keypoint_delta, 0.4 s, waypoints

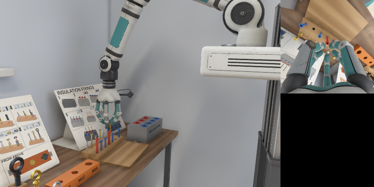R -133 289 1028, 0 100 0, -66 0 -75, 27, tips 0 -21 147, 20 -7 146, 13 17 147, -13 17 146, -21 -7 147. Base. Camera 432, 0 15 99, 100 -3 0

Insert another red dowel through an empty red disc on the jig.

R505545502496501496502501503t500501499i500500500m499500499r500501500l500500500 B500500500
